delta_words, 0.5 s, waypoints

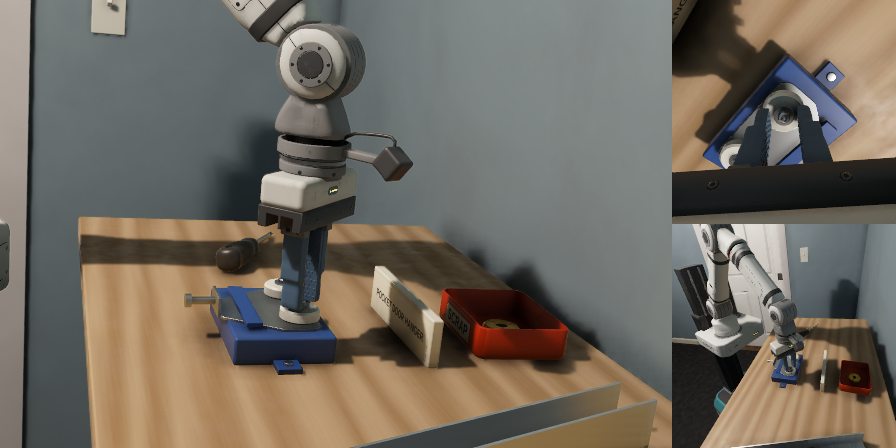R -6 284 861, 0 100 0, -46 0 -89, 23. Base. Camera 344, 2 24 97, 100 -10 0

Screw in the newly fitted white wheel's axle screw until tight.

R up 1 ccw 71 B500500500
